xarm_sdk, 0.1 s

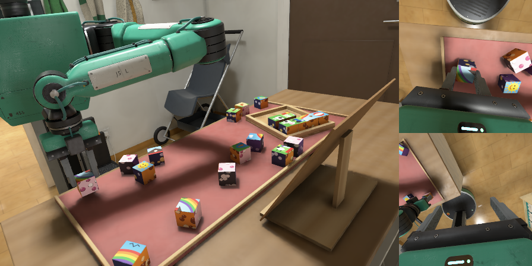R 515 -200 330, 0 0 -100, 0 -100 0, 110. L 463 47 67, 0 1 -100, -16 99 1, 39. Base. Camera 1077 73 385, -83 38 -41, 46 88 -11
right.set_servo_cartesian([515.0, -200.5, 329.9, 180.0, 0.2, -0.1])
right.set_gripper_position(850)
left.set_servo_cartesian([462.9, 47.2, 67.4, 179.7, 0.3, -171.0])
left.set_gripper_position(303)
base.move(0.0, 0.0, 0.0)

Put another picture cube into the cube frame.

right.set_servo_cartesian([514.6, -200.3, 330.1, 179.9, 0.1, 0.0])
left.set_servo_cartesian([463.0, 52.5, 96.1, 179.6, 0.2, -170.5])
left.set_gripper_position(272)
